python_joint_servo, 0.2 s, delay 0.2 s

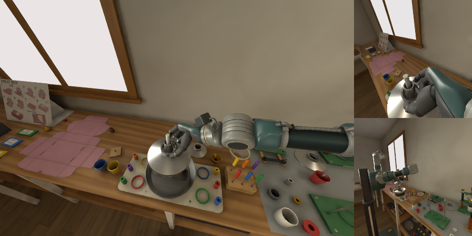R joints 109 44 -108 132 80 -25 80, 364 98 261, -38 58 -72, 84 54 -1, 33, tips 14 14 124, 15 79 125, 6 45 63, -10 42 56, -22 42 51. Torso joints 677. Base. Camera 135 16 607, 73 18 -66, 23 -97 0
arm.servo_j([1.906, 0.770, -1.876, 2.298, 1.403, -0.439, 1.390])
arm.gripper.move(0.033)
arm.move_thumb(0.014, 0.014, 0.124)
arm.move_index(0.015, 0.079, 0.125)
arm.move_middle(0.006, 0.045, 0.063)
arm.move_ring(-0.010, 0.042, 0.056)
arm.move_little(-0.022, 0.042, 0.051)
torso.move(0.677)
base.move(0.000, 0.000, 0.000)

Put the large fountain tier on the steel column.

arm.servo_j([1.721, 0.763, -1.907, 2.290, 1.090, -0.419, 1.514])
arm.gripper.move(0.018)
arm.move_thumb(0.016, 0.037, 0.120)
arm.move_index(0.017, 0.058, 0.121)
arm.move_ring(-0.011, 0.042, 0.056)
arm.move_little(-0.021, 0.041, 0.051)
